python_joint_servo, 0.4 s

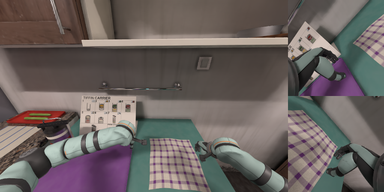R joints 32 57 -24 116 65 -93 74, 512 -279 69, 0 0 -100, 100 -2 0, 42, tips 12 13 104, 18 67 105, 3 67 105. L joints 70 42 -55 111 76 -114 112, 526 83 125, -1 0 -100, -100 -4 1, 44, tips 13 -11 104, 17 -68 105, 4 -68 105. Torso joints 223. Base. Camera 170 3 578, 90 4 -43, 4 -100 -1
right.servo_j([0.562, 0.992, -0.414, 2.025, 1.132, -1.619, 1.290])
right.gripper.move(0.042)
right.move_thumb(0.012, 0.013, 0.104)
right.move_index(0.018, 0.067, 0.105)
right.move_middle(0.003, 0.067, 0.105)
left.servo_j([1.213, 0.730, -0.967, 1.929, 1.330, -1.981, 1.960])
left.gripper.move(0.044)
left.move_thumb(0.013, -0.011, 0.104)
left.move_index(0.017, -0.068, 0.105)
left.move_middle(0.004, -0.068, 0.105)
torso.move(0.223)
base.move(0.000, 0.000, 0.000)

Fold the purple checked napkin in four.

right.servo_j([0.548, 0.981, -0.423, 2.014, 1.102, -1.595, 1.277])
right.gripper.move(0.044)
right.move_thumb(0.012, 0.011, 0.104)
right.move_index(0.018, 0.068, 0.105)
right.move_middle(0.004, 0.067, 0.105)
left.servo_j([1.214, 0.499, -1.073, 1.775, 1.169, -1.936, 1.986])
